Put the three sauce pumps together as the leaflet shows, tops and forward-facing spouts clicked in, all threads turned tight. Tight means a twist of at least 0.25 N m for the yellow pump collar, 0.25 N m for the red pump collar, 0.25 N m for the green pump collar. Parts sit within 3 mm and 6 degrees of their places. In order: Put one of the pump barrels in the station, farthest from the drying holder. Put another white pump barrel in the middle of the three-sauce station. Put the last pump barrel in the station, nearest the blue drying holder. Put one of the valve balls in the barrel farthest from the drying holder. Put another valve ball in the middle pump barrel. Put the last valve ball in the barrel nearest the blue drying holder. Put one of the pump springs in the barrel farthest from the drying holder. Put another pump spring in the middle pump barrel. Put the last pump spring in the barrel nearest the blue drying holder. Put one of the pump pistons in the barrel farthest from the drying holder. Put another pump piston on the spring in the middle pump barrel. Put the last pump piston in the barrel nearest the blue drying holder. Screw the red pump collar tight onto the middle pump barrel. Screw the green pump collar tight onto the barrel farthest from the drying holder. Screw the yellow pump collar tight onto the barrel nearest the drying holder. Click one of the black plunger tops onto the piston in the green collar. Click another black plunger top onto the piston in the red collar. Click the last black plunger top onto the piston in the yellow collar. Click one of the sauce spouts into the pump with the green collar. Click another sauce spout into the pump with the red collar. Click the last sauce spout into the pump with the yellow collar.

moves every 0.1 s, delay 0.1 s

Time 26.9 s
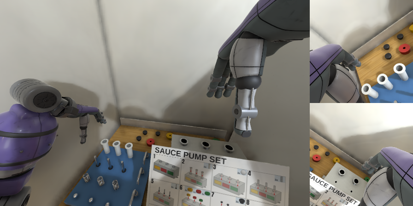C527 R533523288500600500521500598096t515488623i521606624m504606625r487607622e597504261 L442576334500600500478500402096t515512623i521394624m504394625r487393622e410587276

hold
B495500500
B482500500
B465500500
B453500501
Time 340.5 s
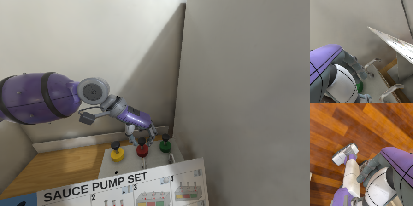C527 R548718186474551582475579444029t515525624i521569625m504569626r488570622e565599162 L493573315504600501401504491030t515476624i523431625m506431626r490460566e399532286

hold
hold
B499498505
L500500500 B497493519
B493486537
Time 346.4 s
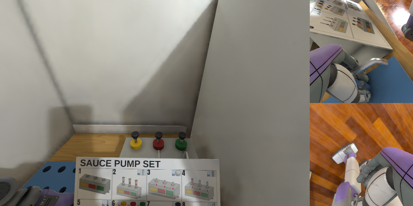C527 R548717186474551582475579444029t515525624i521569625m504569626r488570622e566598161 L430631285501599510400501496013t515468624i523439625m506440625r490460566e376544228

Lt500501500i500505500m500499500
Lt500491497i499504498m500505497r500500499
Lt502482494i498507497m499511496r500500497
Lt502483495m500508497
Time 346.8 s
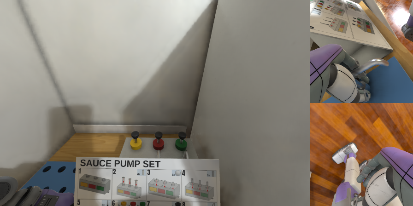C527 R548717186474551582475579444029t515525624i521569625m504569626r488570622e566598161 L430631285501599510400501496011t515467624i524441625m506441625r490460566e376544228

L500499500t502483494m500508497r500500497
L500495500t502482493i499508497r500500497
L500488500r500500497
L500477503t501483494r500500497
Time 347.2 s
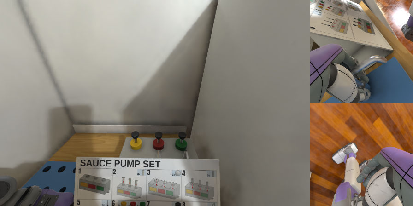C527 R548717186474551582475579444029t515525624i521569625m504569626r488570622e566598161 L430629285501599510400501496009t516466624i523441625m507441625r490460562e376544227

L500467507m499509496r500500497
L499462518499500500500t501481493i498510496m499510495
L500461529t501478492i498511496m499511495r500499498
L503465538498500500500t501476490i498512495m499512494r500499498
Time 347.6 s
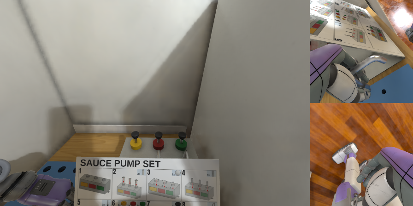C527 R548717186474550582475579444029t515525624i521569625m504569626r488570622e566598161 L430616291501599510400501496009t516465624i523441625m506442625r490460558e376543225

L507468544t501479492i498511496m499510495
L513473544498500500500t500484494i499508497m499508496r500499499
L518476544498500501500
L525481538497499501500t501482493i499509497m500509496r500499499
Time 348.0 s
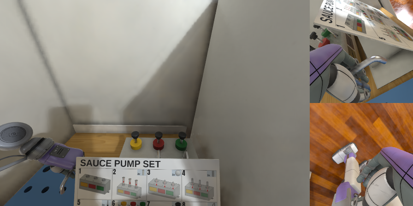C527 R548717186474551582475579444029t515525624i521569625m504569626r488570622e566598161 L434603308501600507400501496009t516465624i524441625m506442625r490458557e376542240

L533482535498499500500t501484494m500508497r500499499
L539485528498500500500t501483494i498509497m500509496e513492544
L543487522498500500500e515490542
L549488517t501482493i497510496e518489540
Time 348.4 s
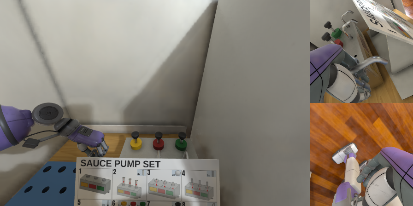C527 R548718186474551582475579444029t515525624i521569625m504569626r488570622e566599161 L449597321500600503400500496009t516465624i524441625m506442625r490457556e381541260

L551489511499500500500t501479492i497512496m500511495
L549489505499500500500t502478491i497513495
L545491502t502477491m500512494
L536493500499500499500
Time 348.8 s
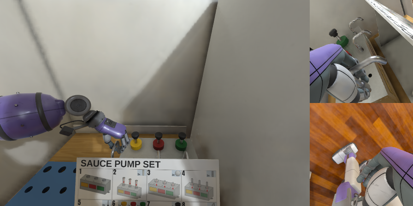C527 R548718186474551582475579444029t515525624i521569625m504569626r488570622e566599162 L469592325499600501400499495008t515465624i524441625m506442625r490457556e390537276

L529495499m499512494
L519497498e509494511
L512498499
L505498499500500500500
